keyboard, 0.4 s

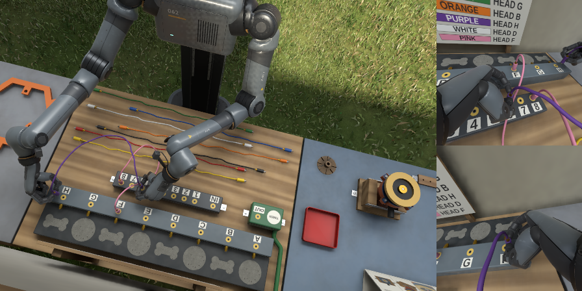R -457 1148 262, 63 73 -26, -53 17 -83, 2, tips 17 31 107, 25 56 109, 6 45 63, -14 43 56. L -176 1163 300, -63 72 28, 23 -17 96, 2, tips 17 -32 108, 25 -56 110, 6 -45 63, -14 -43 56. Base. Camera 1236, 8 92 37, 100 -9 0

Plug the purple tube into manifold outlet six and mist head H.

R> x2 L> d5 r32 s3 x2
